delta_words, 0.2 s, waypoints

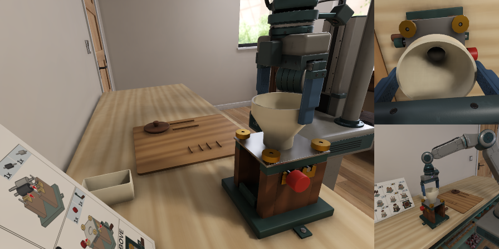R 165 122 354, 1 100 1, 27 0 -96, 104. Base. Camera 342, -2 39 92, 100 6 0

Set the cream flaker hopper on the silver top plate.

R right 3 down 1 away 1 tipnear 1 tipleft 1 close 4 B500500500
